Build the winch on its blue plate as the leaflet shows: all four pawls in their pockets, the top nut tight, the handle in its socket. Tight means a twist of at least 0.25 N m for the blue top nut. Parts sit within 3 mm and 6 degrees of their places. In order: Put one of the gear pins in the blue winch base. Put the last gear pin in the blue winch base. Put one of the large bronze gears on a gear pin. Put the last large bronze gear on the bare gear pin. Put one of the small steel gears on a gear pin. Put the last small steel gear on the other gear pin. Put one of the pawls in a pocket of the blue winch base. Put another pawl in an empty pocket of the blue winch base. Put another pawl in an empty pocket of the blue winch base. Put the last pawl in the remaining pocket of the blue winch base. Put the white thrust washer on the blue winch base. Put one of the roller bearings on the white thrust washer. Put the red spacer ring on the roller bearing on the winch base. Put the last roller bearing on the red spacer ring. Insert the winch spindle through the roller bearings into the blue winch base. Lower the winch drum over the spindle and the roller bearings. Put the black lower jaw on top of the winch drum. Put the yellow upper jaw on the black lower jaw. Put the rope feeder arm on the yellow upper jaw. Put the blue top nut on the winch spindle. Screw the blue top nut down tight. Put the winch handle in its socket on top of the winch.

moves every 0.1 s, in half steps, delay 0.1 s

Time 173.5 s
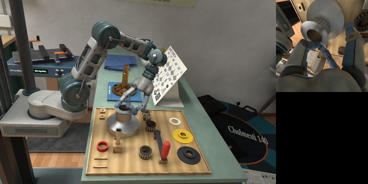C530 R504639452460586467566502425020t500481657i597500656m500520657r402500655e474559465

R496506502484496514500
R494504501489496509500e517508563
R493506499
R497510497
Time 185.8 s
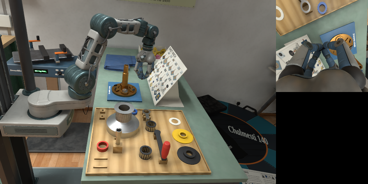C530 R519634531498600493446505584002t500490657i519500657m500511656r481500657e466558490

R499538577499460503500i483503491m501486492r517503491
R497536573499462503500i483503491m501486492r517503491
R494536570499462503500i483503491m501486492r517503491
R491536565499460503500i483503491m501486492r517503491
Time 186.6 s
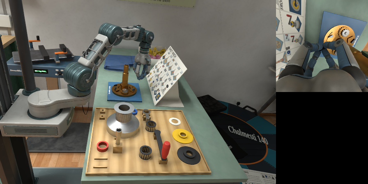C530 R515649559497599489409501542002t500490657i519500657m500511656r481500657e470572513

R469532520500464504500i482503491m501485492r517503491
R467526504499468503500i482503491m501485492r517503491
R467520490499474503500i482503491m501485492r517503491
R473514483499482503500i482503490m501485491r517503491
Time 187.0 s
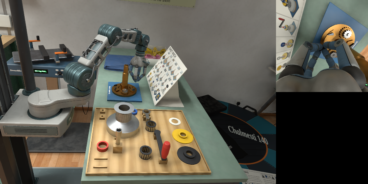C530 R509655560497599487402499519002t500490657i519500657m500511657r481500657e468572514

R484506488499490503500i482503490m501485491r517503491
Ri482503490m501485491r517503491
Ri482503490m501485491r517503491
Ri482503491m501485491r517503491
Rt500511494i482503491m501485491r517503491
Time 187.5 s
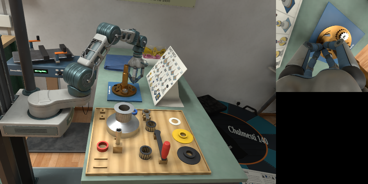C530 R507656559496599487401498515002t500490657i519500657m500511656r481500657e467571513

R500508500i482503491m501485491r517503491
R498524501i482503490m501485491r517504491
R498532501i482504490m501485491r517504491
R498528501i482504490m501485491r517504491
R498520501i482504490m501485491r517504491
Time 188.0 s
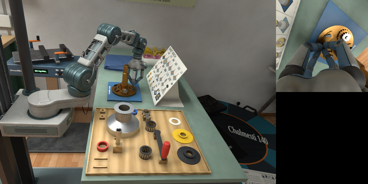C530 R507660559496599487401498515002t500490657i519500657m500511656r481500657e468572513

R499514503i482504491m501485491r517504491
R502510504i482504491m501485491r517504491
R502508504503502501500i482504491m501485491r517504491
R501506502507502501500i482504490m501485491r517504491
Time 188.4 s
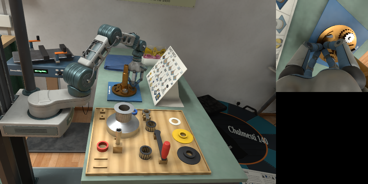C530 R506663560496599487401498515002t500490657i519500657m500511656r481500657e469573514

R501506497512500501500i482504490m501485491r517504491
R501504497510500502500i482504490m501485491r517504491
R499502498505500502500t500510494i482504490m501485491r517504491
R500500500503500501500i482504490m501485491r517504491
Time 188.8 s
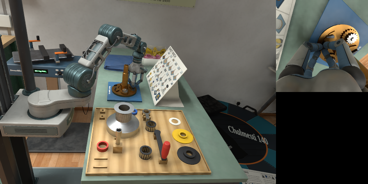C530 R507665560495600492401496515002t500490657i519500657m500511656r481500657e470572511

R500500500i482504491m501485491r517504491
Ri482504491m501485491r517504491
Rt500508496i487503493m501489493r513503493
Rt500503499i495501498m500496498r504501498
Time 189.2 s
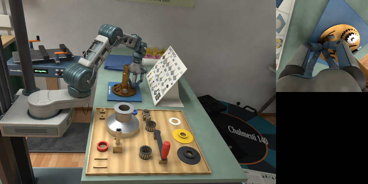C530 R507665560495600493401496515002t500490657i519500657m500511656r481500657e470572511

Rt500499500i501500500m500501500r499500500
Rt500497500i503500500m500503500r497500500
Rt500495500i505500500m500505500r495500500
Rt500486500i510500500m500512500r490500500
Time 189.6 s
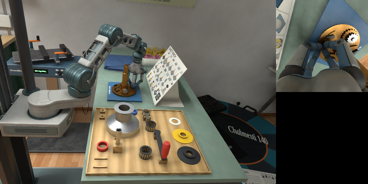C530 R507665560495600493401496515007t500488657i522500657m500513657r479500657e470572511

Rt500488500i508500500r493500500
Rt500492500i502500500r499500500
Ri496500500r503500500
hold
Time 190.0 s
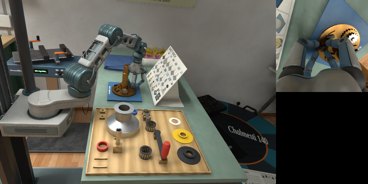C530 R507665560495600493401496515030t500476657i527500657m500524657r473500657e470572511

hold
hold
R503474501t500493500i506500500m500506500r494500500
R507446501500502500500i507500500m500507500r493500500
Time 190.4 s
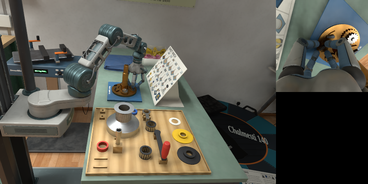C530 R507665560495600493401496515030t500475657i524500657m500525657r475500657e470572511

R517418499502504499500t500487500i513500500m500513500r487500500
R528402494501508497500
R539396485501512497500
R544402472501514497500
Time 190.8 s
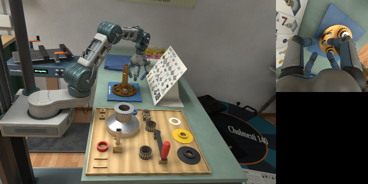C530 R512644559496600495402497521056t500462657i537500657m500537657r463500657e469568507

R549420448503514497500
R550440425503516497500
R551458408502516499500
R550472399502516499500
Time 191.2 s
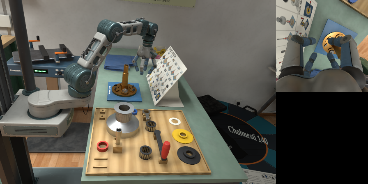C530 R522631545498600497405498531058t500461657i538500657m500538657r462500657e471564498

R545486395501514497500
R543494394501514497500
R543502394502514499500
R546510397502514499500
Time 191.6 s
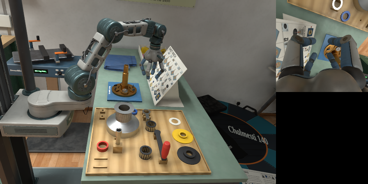C530 R531629523499600499409499541058t500461657i538500657m500538657r462500657e473560484

R549520398500514500500
R552530405499514498500
R557544411499514498500
R560554419501514497500
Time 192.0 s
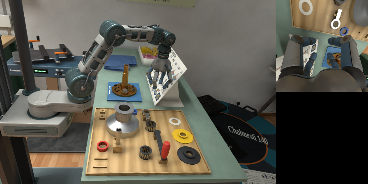C530 R541634505499600499413500549058t500461657i538500657m500539657r462500657e476560476

R562564427502514499500
R561570436502514499500
R563576444499512498500
R561580451499512498500
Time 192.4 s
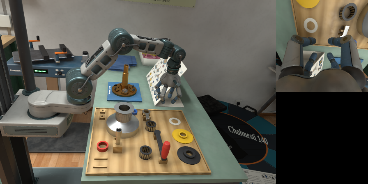C530 R553648491499600500418499557058t500461657i538500657m500539657r462500657e485566470

R559578461501512497500
R552572468501510497500
R540558478499506498500
R527542488499504498500
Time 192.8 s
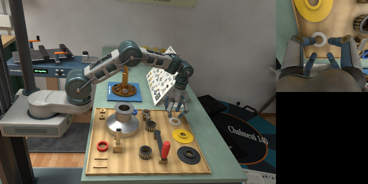C530 R566664482499600500423499563058t500461657i538500657m500539657r462500657e498581467

R515522495
hold
hold
hold
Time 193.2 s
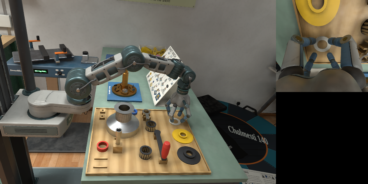C530 R568667481500600500423500564058t500461657i538500657m500539657r462500657e499583467

hold
R499508498
R498516496
R499520498
R498516501
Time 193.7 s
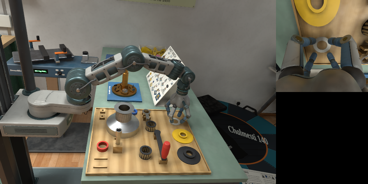C530 R567669481500600500423500564058t500461657i538500657m500539657r462500657e499583467

R498510501
hold
hold
Rt500504500i496500500m500496500r504500500
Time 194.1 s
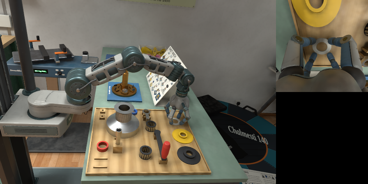C530 R567671481500600500423500564058t500461657i538500657m500539657r462500657e500584467

hold
Rt500504500r504500500
Rt500504500i496500500m500497500r504500500
Rt500504500i496500500m500497500r504500500
Rt500504500i496500500m500497500r504500500
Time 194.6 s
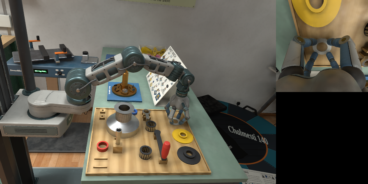C530 R567671481500600500423500564046t500468657i532500657m500533657r468500657e500584467

Rt500504500i496500500m500497500r504500500
Rt500499500i501500500m500497500r504500500
Rt500501500i499500500m500501501r501500500
Rt500506498i491500497m500492498r509500497
Rt500512496i482500493m500484494r517500493
Rt500516493i476500489m500477490r523500489
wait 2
R498490501
R496478502
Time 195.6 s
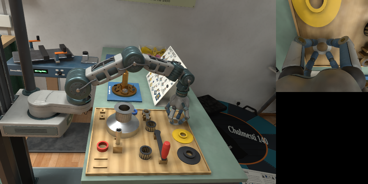C530 R567671481500600500423500564044t500469657i532500657m500532657r469500658e500584467

R491468508
R482466514
R471462524
R461454530
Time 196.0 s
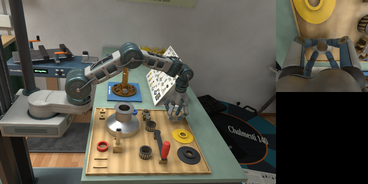C530 R564664484500600500423500564044t500469657i532500657m500532657r469500658e496578468

R447444539
R439436544
R433432551
R428430554
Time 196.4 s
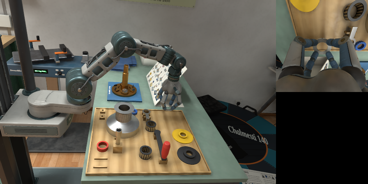C530 R552651493501600500423501564044t500469657i532500657m500532657r469500658e485566470

R427430556
R425430559
R424432562
R425436564
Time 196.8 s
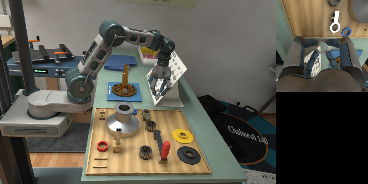C530 R538638503501600500423501564044t500469657i532500657m500532657r469500658e475559473

R425440568
R427442572
R426446574
R427452578
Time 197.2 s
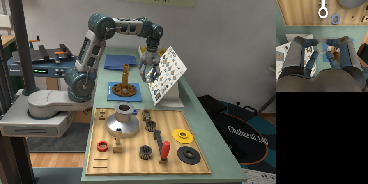C530 R523626517501600500423501564044t500469657i532500657m500532657r469500658e464554476

R427458582
R430462583
R433470580
R437476576
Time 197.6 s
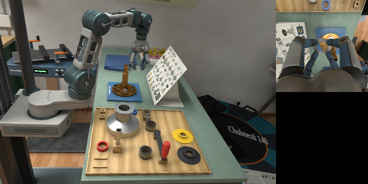C530 R508617534501600500423500564044t500469657i532500657m500532657r469500658e457552482

R443486569
R449494562
R456504550
R464514538
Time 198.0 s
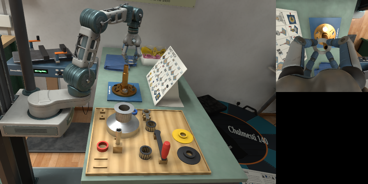C530 R495615549500600500423500564044t500469657i532500657m500532657r469500658e452553491

R476522524
R485524511
R495516502
hold
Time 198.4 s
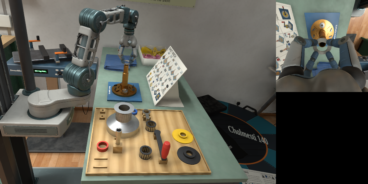C530 R492619552500600500423500564044t500469657i532500657m500532657r469500658e451553493

hold
hold
R503516501
R503532501
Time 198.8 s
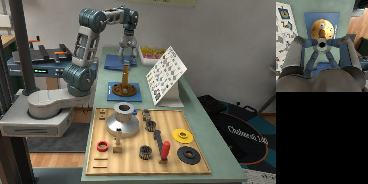C530 R492620552500600500423500564044t500469657i532500657m500532657r469500658e451553493

R500546500
R500552500
R500550500
R500544500
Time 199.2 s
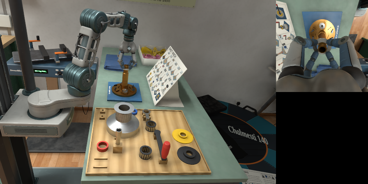C530 R492630553500600500423500564044t500469657i532500657m500532657r469500658e452553493

R499538498
R499536498
R500538500
R500544500
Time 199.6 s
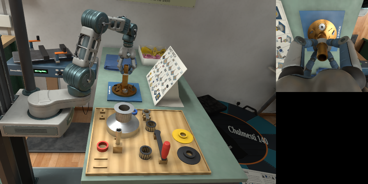C530 R492639553500600500423500564044t500469657i532500657m500532657r469500658e454554495

R500548500
R500550500
R500542500
R500532500
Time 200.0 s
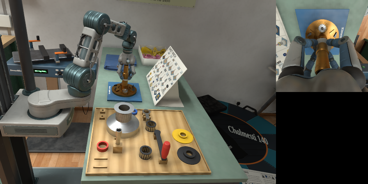C530 R492649552500600500423500564044t500469657i532500657m500532657r469500658e456556497

R500516500
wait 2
R500500500i476500490m500478490
Rt500511496i483500493m500484493r516500493
Rt500501499i495500498m500496498r504500498
Rt500495500i504500500m500504500r495500500
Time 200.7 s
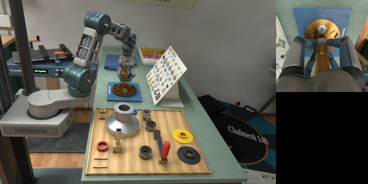C530 R492651553500600500423500564044t500469657i532500657m500532657r469500657e456556497

Rt500493500i506500500m500506500r493500500
Ri506500500m500507500r492500500
Rt500497500m500504500r496500500
Ri501500500m500501500
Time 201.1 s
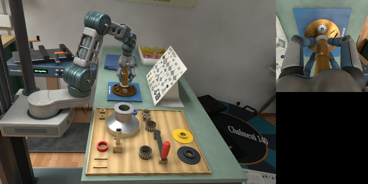C530 R492651553500600500423500564057t500462657i538500657m500538657r462500657e456556497

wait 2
R500476500
R500448500
R500424500
R500414500
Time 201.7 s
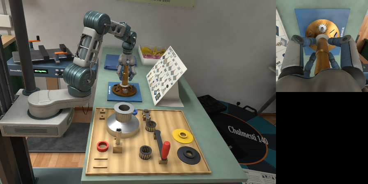C530 R492644553500600500423500564057t500462657i538500657m500538657r462500657e454554495

R500410500
R501410497t500497500i503500500m500503500r498500500
R502414486500502500500
R505422472500504500500r498500500
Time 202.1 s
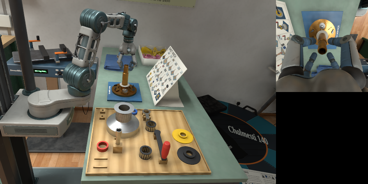C530 R492625552500600501423500564059t500461657i539500657m500539657r461500657e451552492

R509444441498506501500
R514470413498508501500
R517492394498510501500
R519504389500510500500
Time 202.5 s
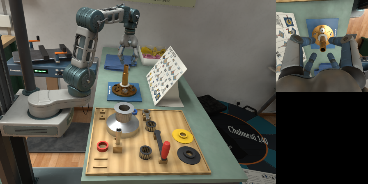C530 R494616542501600500426500567062t500459657i541500657m500541657r460500657e450550484

R520508391500510500500
R521506390499510503500
R521504390499510503500
R523504389498510501500
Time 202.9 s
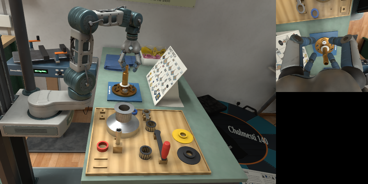C530 R498617516500600501432499573062t500459657i541500657m500541657r460500657e445548465

R523504389500510500500e477500453
R523502389500510500500
R524502391498510501500
R526502390497510499500
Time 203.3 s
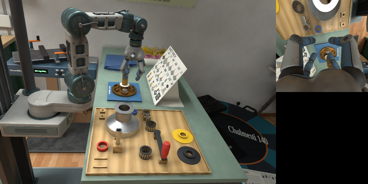C530 R503618493500600501437499578062t500459657i541500657m500541657r460500657e440548455

R526508390497510499500
R525512393498512501500
R525522393500512500500
R527530397500512500500
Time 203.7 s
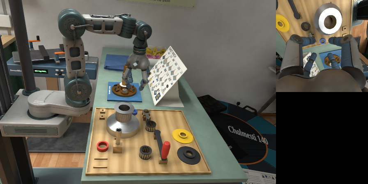C530 R507619473500600500442500582062t500459657i541500657m500541657r460500657e439548450

R525538397499512498500
R527546403497512499500
R526554405497512499500
R526560410500512500500
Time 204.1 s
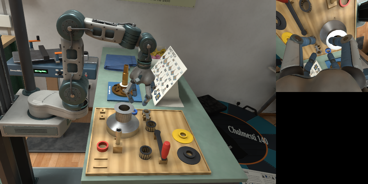C530 R514628449500600500450500587062t500459657i541500657m500541657r460500657e444549443

R525566413499512498500
R525570417499512498500
R523574422499512498500
R522578425499512498500
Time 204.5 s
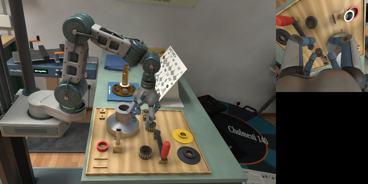C530 R518640433500600501457499590062t500459657i541500657m500541657r460500657e451550438

R521576434499510498500
R519568444499508498500
R516554458499506498500
R511538471499506498500
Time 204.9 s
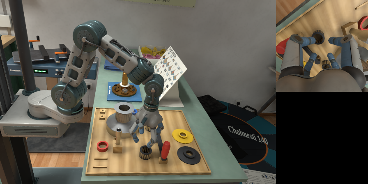C530 R522656419499600501463499593062t500459657i541500657m500541657r460500657e462553431

R507520486
hold
hold
hold
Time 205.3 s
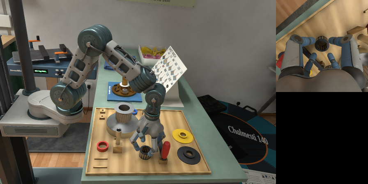C530 R523661415500600501466499594062t500459657i541500657m500541657r460500657e465555429

hold
R500514500
R498526501
R498530501
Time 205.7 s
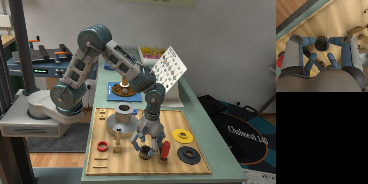C530 R523663415500600501466500594062t500459657i541500657m500541657r460500657e467556428

R500522500
R500512500
hold
hold
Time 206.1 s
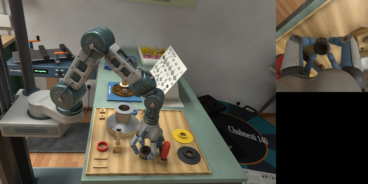C530 R523667415500600501466500594062t500459657i541500657m500541657r460500657e468557428

Rt500504500i495500500m500496500r505500500
hold
Rt500504500m500496500
Rt500504500i495500500m500496500r505500500
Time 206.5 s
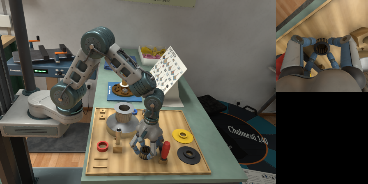C530 R523667415500600500466500594055t500463657i536500657m500537657r464500657e468557428

Rt500504500i495500500m500496500r505500500
Rt500499500i499500500m500496500
Rt500499500i501500500m500496500r499500500
Rt500503499i494500498m500497499r505500498
Rt500509498i487500496m500490497r512500496
Rt500513496i480500493m500483493r519500493
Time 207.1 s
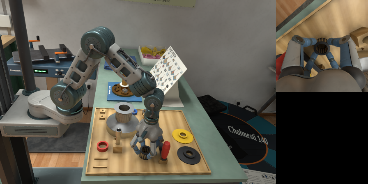C530 R523667415500600500466500594050t500465657i535500658m500534657r466500657e468557428

Rt500513496i480500493m500482493r520500493
hold
hold
R498478505
R497454512
